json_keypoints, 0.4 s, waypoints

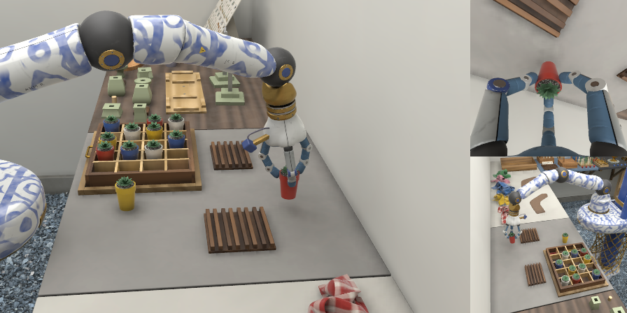R 728 126 92, 19 10 -98, 3 99 11, 39, tips 0 -28 146, 24 13 146, -23 14 146. Base. Camera 477 -896 639, 12 89 -44, 99 -12 2
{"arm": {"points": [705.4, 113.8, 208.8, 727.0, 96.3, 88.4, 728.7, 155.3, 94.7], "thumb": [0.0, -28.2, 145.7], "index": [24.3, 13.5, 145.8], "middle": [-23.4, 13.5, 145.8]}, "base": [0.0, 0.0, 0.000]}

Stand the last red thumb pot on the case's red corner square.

{"arm": {"points": [618.6, 172.8, 241.0, 639.3, 162.0, 121.3, 640.4, 206.3, 125.7], "thumb": [0.0, -21.3, 143.6], "index": [15.1, 8.3, 142.4], "middle": [-14.1, 8.3, 142.6]}, "base": [0.0, -0.5, 0.000]}
